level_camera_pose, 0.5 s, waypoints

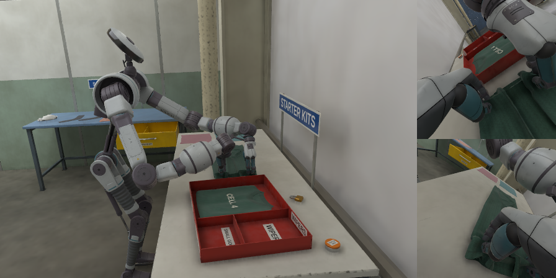R 47 699 1594, 0 100 1, 2 -1 100, 0, tips 23 51 151, 29 72 154, 6 71 153. L 210 699 1609, 0 100 -3, -9 3 100, 0, tips 24 -52 150, 30 -74 154, 6 -70 153. Base. Camera 1539, -1 29 96, 100 4 0
R512675648500600501502499600000t500500500i500500500m500500500 L552675652500600497491503600000t500500500i500500500m500500500 B500500500

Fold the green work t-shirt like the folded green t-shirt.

R511658657500600498502502600000t502520492i501483494m501492497 L552658660501600495491505599000t501483493i500515494m500506497
